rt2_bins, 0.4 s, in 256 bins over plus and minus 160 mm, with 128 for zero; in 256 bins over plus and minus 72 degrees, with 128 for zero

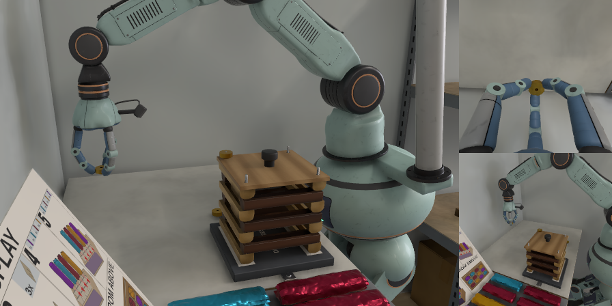R 578 26 152, 0 0 -100, 47 88 0, 22, tips 0 -16 146, 15 13 147, -19 10 147. Base. Camera 537 885 444, -26 -92 -31, -96 27 0

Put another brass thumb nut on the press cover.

0 68 165 147 128 128 181 243 128 128 128 128 128 128 128 128 128 128 128 128
